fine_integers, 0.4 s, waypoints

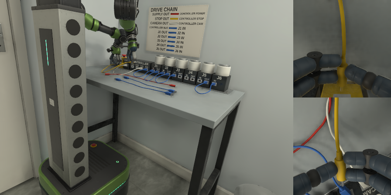R 348 -31 903, 13 10 -99, 46 88 15, 6, tips 0 -14 127, 12 10 130, -12 10 130. L 409 198 852, 0 0 -100, 7 100 0, 4, tips 0 12 126, 12 -9 130, -12 -11 131. Base. Camera -530 -840 1062, 76 57 -32, 62 -78 8
34762,-3066,90321,7299,29488,2017,639,0,-1350,12737,1151,998,12980,-1152,999,12988,40886,19827,85202,1116,31381,-3,447,0,1164,12631,1152,-910,12999,-1151,-1076,13063,0,0,0

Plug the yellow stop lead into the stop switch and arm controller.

34796,-3076,90317,7304,29498,2020,0,0,-336,12219,1152,27,12462,-1151,28,12454,41536,19877,85118,978,31387,-8,0,0,133,12037,1151,84,12432,-1152,-16,12480,2,8,1
